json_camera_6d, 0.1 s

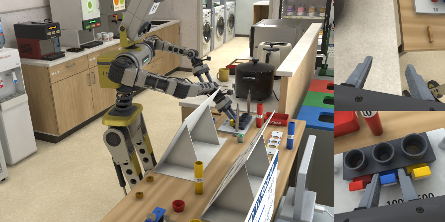R 364 41 1944, 60 80 0, -45 34 -82, 32. L 252 -168 2227, 45 89 -5, -66 29 -69, 61. Base. Camera 804, -4 -93 -37
{"right": {"position": [0.364, 0.041, 1.944], "rotation": [0.660, -0.492, -0.568, -0.451, 0.344, -0.823], "gripper": 0.032}, "left": {"position": [0.252, -0.168, 2.227], "rotation": [0.601, -0.344, -0.721, -0.661, 0.294, -0.691], "gripper": 0.061}, "base": [0.000, 0.000, 0.000]}

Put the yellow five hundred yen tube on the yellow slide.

{"right": {"position": [0.354, 0.026, 1.942], "rotation": [0.661, -0.491, -0.567, -0.451, 0.345, -0.823], "gripper": 0.032}, "left": {"position": [0.252, -0.168, 2.227], "rotation": [0.601, -0.344, -0.721, -0.661, 0.294, -0.691], "gripper": 0.061}, "base": [0.000, 0.000, 0.000]}
